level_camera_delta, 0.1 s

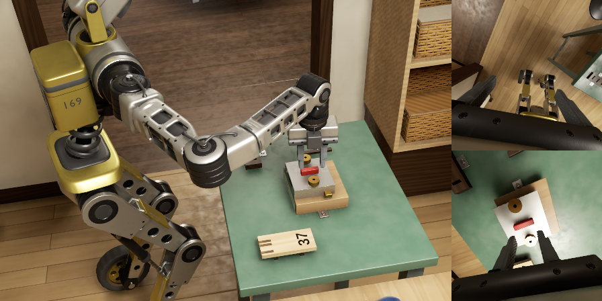R 136 935 1051, 0 100 0, 100 0 -1, 39. L -169 737 1611, 0 100 0, 43 0 -90, 110. Camera 1873, -5 64 76, 100 7 0

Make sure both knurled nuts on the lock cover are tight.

R497498518500482500500 L500500500500500500500
